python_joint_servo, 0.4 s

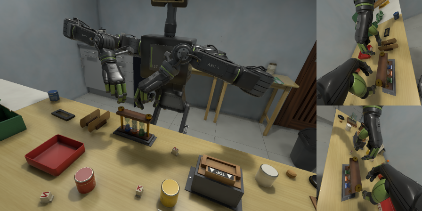R joints 111 44 -104 118 88 -50 26, 433 -65 181, 0 0 -100, 62 79 0, 35, tips 15 22 124, 24 72 125, 6 72 125, -10 40 66, -22 39 60. L joints 82 44 -69 117 81 -71 18, 431 66 182, -1 0 -100, -57 82 0, 36, tips 15 -21 124, 23 -72 126, 7 -72 126, -10 -40 66, -21 -39 59. Torso joints 365. Base. Camera 913 278 466, -83 -29 -48, -37 93 7
right.servo_j([1.938, 0.771, -1.818, 2.062, 1.540, -0.866, 0.451])
right.gripper.move(0.035)
right.move_thumb(0.015, 0.022, 0.124)
right.move_index(0.024, 0.072, 0.125)
right.move_middle(0.006, 0.072, 0.125)
right.move_ring(-0.010, 0.040, 0.066)
right.move_little(-0.022, 0.039, 0.060)
left.servo_j([1.433, 0.761, -1.212, 2.044, 1.416, -1.232, 0.316])
left.gripper.move(0.036)
left.move_thumb(0.015, -0.021, 0.124)
left.move_index(0.023, -0.072, 0.126)
left.move_middle(0.007, -0.072, 0.126)
left.move_ring(-0.010, -0.040, 0.066)
left.move_little(-0.021, -0.039, 0.059)
torso.move(0.365)
base.move(0.000, 0.000, 0.000)

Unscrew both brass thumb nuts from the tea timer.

right.servo_j([1.886, 0.783, -1.855, 2.132, 1.393, -0.836, 0.573])
right.gripper.move(0.036)
right.move_thumb(0.015, 0.021, 0.124)
right.move_ring(-0.010, 0.040, 0.067)
right.move_little(-0.021, 0.039, 0.060)
left.servo_j([1.357, 0.789, -1.242, 2.081, 1.353, -1.177, 0.299])
left.move_little(-0.021, -0.039, 0.060)
